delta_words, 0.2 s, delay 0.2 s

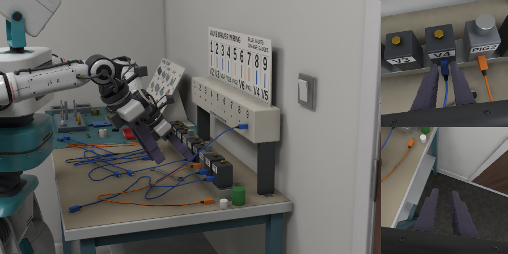R -91 406 1329, 45 86 23, 47 0 -88, 23. L -16 562 1833, 61 77 18, 28 0 -96, 23. Base. Camera 626, 0 24 97, 100 2 0

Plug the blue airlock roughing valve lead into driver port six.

R right 0 L left 12 up 22 near 4 B500500500
